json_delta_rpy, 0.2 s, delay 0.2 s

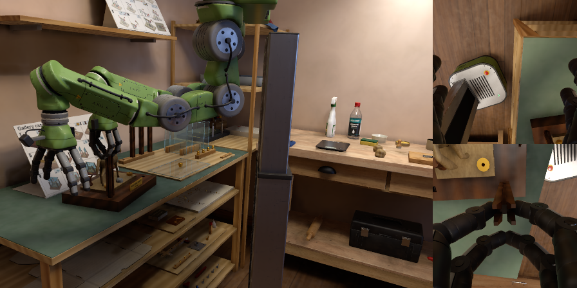R 461 109 1028, -3 -9 -100, -98 19 1, 13, tips 18 -14 146, 18 14 146, -18 5 145, -18 -4 145. L 440 450 1045, 0 0 -100, 92 -39 0, 126, tips 18 74 147, 18 -74 147, -18 -74 147, -18 74 147. Base. Camera -18 1244 1356, 8 -97 -23, -99 -10 4

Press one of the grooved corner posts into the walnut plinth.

{"right": {"position": {"x": -0.6, "y": -0.6, "z": -5.2}, "grip": 0.00}}
